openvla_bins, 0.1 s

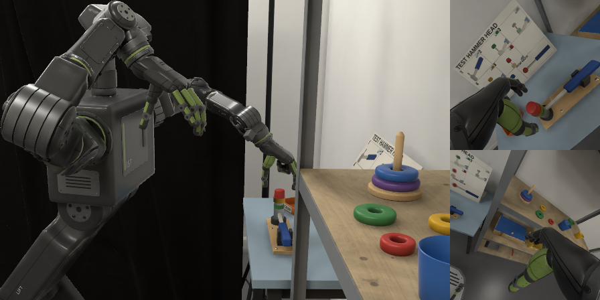R -105 -48 1021, -1 97 25, 97 7 -22, 96, tips 15 -12 123, 21 106 124, 4 106 125, -13 107 122, -28 104 102. L 168 104 1585, -1 97 26, -98 -5 17, 73, tips 15 -3 124, 25 -90 125, 7 -90 125, -10 -40 63, -22 -40 57. Base. Camera 636, 1 -97 -25

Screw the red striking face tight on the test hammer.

128 128 128 128 128 128 255 128 128 128 128 128 128 128 128 128 128 128 128 128 128 128 124 114 130 128 126 127 191 128 128 128 128 128 128 128 128 128 128 128 128 128 128 128 128 128 128
